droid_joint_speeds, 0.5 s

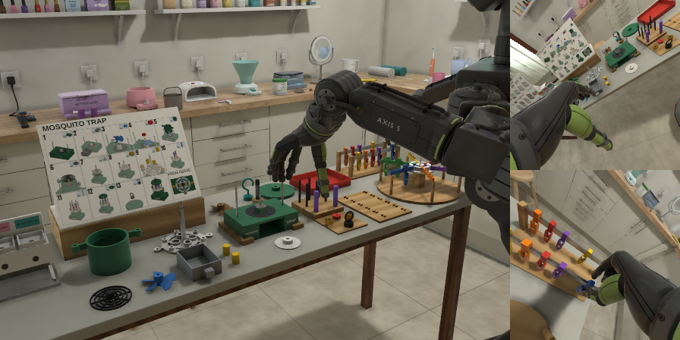R joints 91 78 -119 71 81 -29 29, 483 -617 100, -1 -1 -100, 91 -41 -1, 11, tips 16 29 125, 15 65 126, 7 43 74, -10 40 66, -21 39 59. L joints 94 117 -77 122 107 -70 -15, 288 451 312, 0 0 -100, -94 35 0, 96, tips 15 12 123, 21 -106 124, 4 -106 125, -13 -107 122, -28 -104 102. Torso joints 441. Base. Camera -143 1211 646, 55 -76 -33, -81 -58 -2

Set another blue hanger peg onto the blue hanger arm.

[-0.02, -0.02, -0.02, -0.02, 0.01, 0.04, 0.01, 0.98, -0.002, 0.012, 0.000, 0.001, -0.009, 0.000, 0.000, 0.000, 0.000, 0.000, 0.000, 0.000, 0.000, 0.000, 0.000, 0.00, 0.00, 0.00, 0.00, 0.00, 0.00, 0.00, 0.00, 0.000, 0.000, 0.000, 0.000, 0.000, 0.000, 0.000, 0.000, 0.000, 0.000, 0.000, 0.000, 0.000, 0.000, 0.000, 0.000, 0.000, 0.000, 0.000]
